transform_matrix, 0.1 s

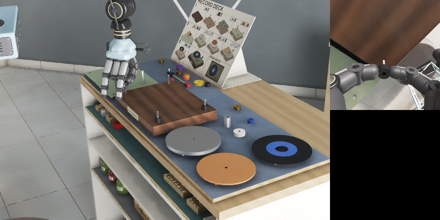R 513 67 87, -2 -4 -100, -63 -78 4, 16, tips 0 -22 157, 30 94 176, 0 17 159, -30 94 176. Base. Camera 290 -1661 795, 19 89 -42, 97 -22 -4
matrix: 0.780 -0.625 -0.020 0.513 -0.625 -0.779 -0.038 0.067 0.008 0.042 -0.999 0.087; gripper: 0.016; thumb: 0.000 -0.022 0.157; index: 0.030 0.094 0.176; middle: 0.000 0.017 0.159; ring: -0.030 0.094 0.176
base: 0.000 0.000 0.000

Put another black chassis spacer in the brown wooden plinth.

matrix: 0.782 -0.623 -0.019 0.513 -0.623 -0.781 -0.036 0.068 0.007 0.040 -0.999 0.082; gripper: 0.001; thumb: 0.000 -0.018 0.155; middle: 0.000 0.010 0.156
